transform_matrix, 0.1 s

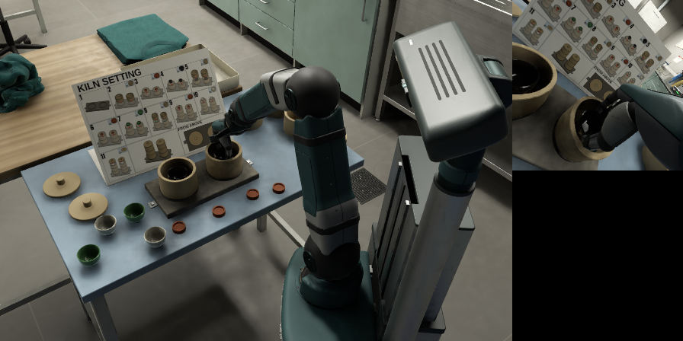R 350 -429 85, 0 0 -100, 53 -85 0, 32, tips 15 14 124, 15 78 125, 7 44 63. Base. Camera 156 680 1006, 7 -75 -66, -100 -9 0
matrix: 0.845 0.534 0.003 0.350 0.534 -0.845 -0.002 -0.429 0.002 0.003 -1.000 0.085; gripper: 0.032; thumb: 0.015 0.014 0.124; index: 0.015 0.078 0.125; middle: 0.007 0.044 0.063
base: 0.000 0.000 0.000

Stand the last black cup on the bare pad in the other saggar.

matrix: 0.845 0.534 0.003 0.351 0.534 -0.845 -0.001 -0.429 0.002 0.003 -1.000 0.086; gripper: 0.017; thumb: 0.016 0.014 0.124; index: 0.015 0.077 0.125
